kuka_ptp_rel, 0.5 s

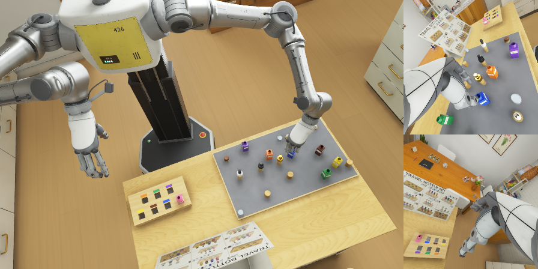R joints 99 42 -65 104 -109 94 -99, 562 11 548, 0 0 -100, 100 0 0, 104, tips 9 -10 133, 25 112 135, 7 113 135, -11 113 131. L joints -15 74 -8 86 114 -47 -71, 385 636 114, 0 -1 -100, -74 68 0, 21, tips 14 -25 134, 16 -78 136, 7 -47 80, -11 -44 71. Torso joints 875. Base. Camera 951 365 1253, -51 -9 -86, 5 99 -13

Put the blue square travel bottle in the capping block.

R: PTP_REL {A1 0.01, A2 0.02, A3 0.01, A4 0.06, A5 0.01, A6 0.02, A7 0.04}
L: PTP_REL {A1 0.58, A2 -1.41, A3 0.10, A4 -2.22, A5 -0.13, A6 -0.47, A7 -1.48}
L: GRIP(21.4)
